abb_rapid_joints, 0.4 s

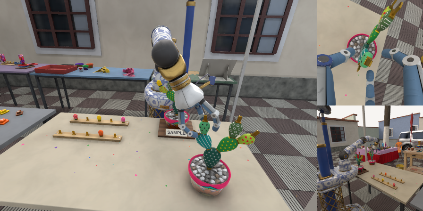R joints -3 56 10 45 24 73 8, 690 207 246, 5 53 -85, 99 -10 -1, 60, tips 0 -43 147, 31 18 147, -31 18 146. Torso joints 582. Base. Camera 1125 120 506, -90 -12 -41, -14 99 2
MoveAbsJ [-3.0,55.8,9.9,45.1,24.0,73.3,8.4], vmax, fine, tool0;
g_MoveTo 60.5;
Set_thumb [0.0,-42.9,146.5];
Set_index [30.8,17.9,146.7];
Set_middle [-31.2,18.1,146.2];
Set_torso [581.8];
Set_base [0.0,0.0,0.0];

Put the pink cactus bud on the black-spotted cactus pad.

MoveAbsJ [0.1,52.5,10.2,47.8,24.2,75.2,6.2], vmax, fine, tool0;
g_MoveTo 31.6;
Set_thumb [0.0,-30.8,145.0];
Set_index [20.9,12.3,144.3];
Set_middle [-21.4,12.1,144.0];
